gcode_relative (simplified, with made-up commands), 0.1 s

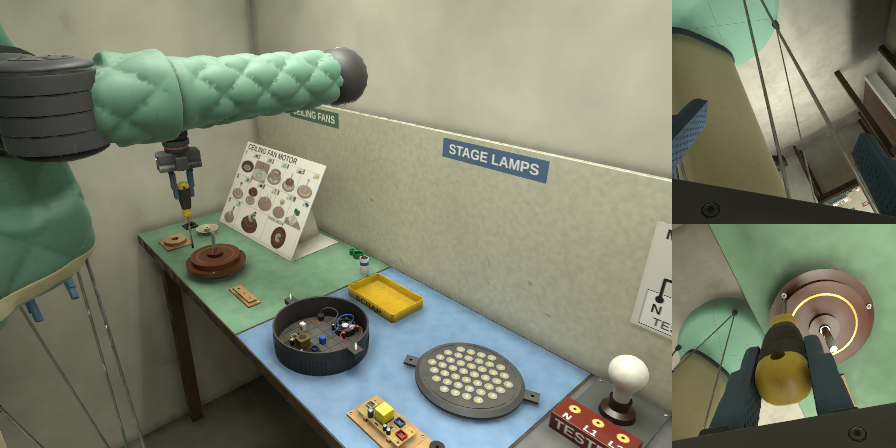R 569 103 227, 1 1 -100, 85 -52 0, 31. L 244 278 -8, -16 -65 -74, 51 -70 50, 110. Base. Camera -295 -895 679, 79 46 -41, 50 -87 -2

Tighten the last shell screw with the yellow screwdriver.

T1 G91 G1 X0.4 Y0.6 Z-5.5 A0.0 B0.0 C0.0 S21.8
